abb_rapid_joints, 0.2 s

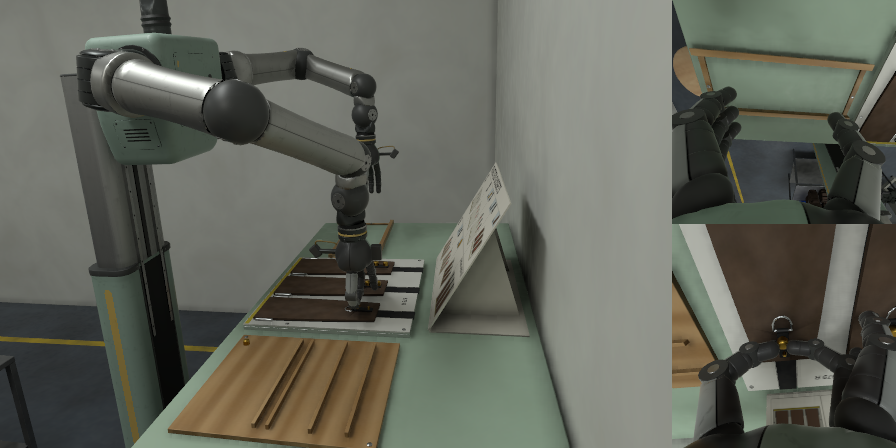R joints 81 30 -109 92 -65 -9 62, 512 -146 28, 1 2 -100, 1 100 2, 7, tips 0 -14 129, 23 86 140, 0 10 131, -23 87 141. L joints 102 68 -116 109 -74 0 -140, 456 391 144, 0 -1 -100, -1 -100 1, 105, tips 0 62 145, 23 -60 147, 0 -61 146, -23 -61 146. Torso joints 858. Base. Camera 718 -1165 505, -22 94 -28, 98 21 -6
T_ROB_R: MoveAbsJ [80.6,29.6,-108.6,91.7,-65.4,-8.7,62.3], vmax, fine, tool0;
T_ROB_R: g_MoveTo 6.8;
T_ROB_R: Set_thumb [0.0,-14.0,129.1];
T_ROB_R: Set_index [23.0,86.4,140.4];
T_ROB_R: Set_middle [0.0,10.5,130.6];
T_ROB_R: Set_ring [-23.0,87.5,140.5];
T_ROB_L: MoveAbsJ [102.1,67.6,-116.5,109.5,-73.6,-0.2,-139.9], vmax, fine, tool0;
T_ROB_L: g_MoveTo 105.3;
T_ROB_L: Set_thumb [0.0,62.3,144.9];
T_ROB_L: Set_index [23.0,-60.5,146.6];
T_ROB_L: Set_middle [0.0,-60.7,146.4];
T_ROB_L: Set_ring [-23.0,-60.8,146.1];
Set_torso [857.9];
Set_base [0.0,0.0,0.0];

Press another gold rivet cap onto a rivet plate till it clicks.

T_ROB_R: MoveAbsJ [80.2,29.3,-108.7,91.1,-65.0,-8.8,61.9], vmax, fine, tool0;
T_ROB_R: g_MoveTo 0.0;
T_ROB_R: Set_thumb [0.0,-11.3,127.1];
T_ROB_R: Set_index [23.0,86.5,140.4];
T_ROB_R: Set_middle [0.0,7.4,128.5];
T_ROB_R: Set_ring [-23.0,87.4,140.6];
T_ROB_L: g_MoveTo 105.5;
T_ROB_L: Set_thumb [0.0,63.0,144.9];
T_ROB_L: Set_index [23.0,-60.9,146.9];
T_ROB_L: Set_middle [0.0,-60.6,146.3];
T_ROB_L: Set_ring [-23.0,-60.9,146.0];
